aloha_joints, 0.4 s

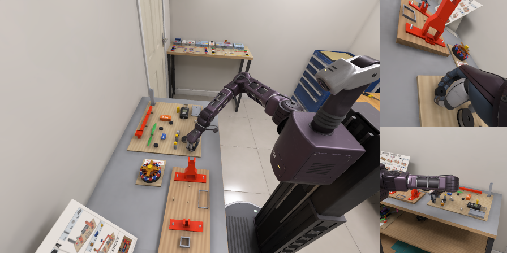R joints 91 69 -122 112 78 -24 0, 441 -222 873, 1 1 -100, 70 72 1, 20, tips 13 22 104, 20 54 105, 5 54 105, -8 33 52, -17 33 47. Torso joints 685. Base. Camera 441 433 1614, 3 -75 -66, -100 -7 4
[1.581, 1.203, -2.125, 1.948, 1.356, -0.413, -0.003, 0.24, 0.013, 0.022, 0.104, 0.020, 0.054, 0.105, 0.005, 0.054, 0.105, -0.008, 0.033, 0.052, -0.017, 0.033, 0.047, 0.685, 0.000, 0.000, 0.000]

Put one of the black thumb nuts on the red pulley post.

[1.595, 1.211, -2.123, 1.962, 1.372, -0.428, -0.018, 0.06, 0.014, 0.031, 0.102, 0.019, 0.050, 0.104, 0.005, 0.049, 0.104, -0.008, 0.033, 0.050, -0.018, 0.033, 0.045, 0.685, 0.000, 0.000, 0.000]
